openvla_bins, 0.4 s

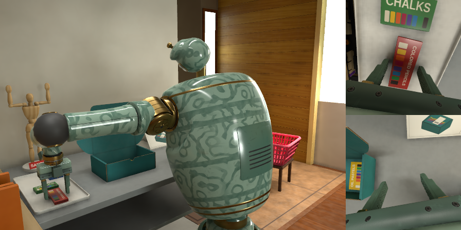R -13 67 1454, -32 85 42, 60 -16 78, 75. L -431 290 1053, 2 98 19, 80 -13 58, 65. Base. Camera 1209, -2 -98 -18

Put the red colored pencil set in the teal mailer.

128 128 128 128 128 128 174 128 131 129 128 128 128 89 128 128 128
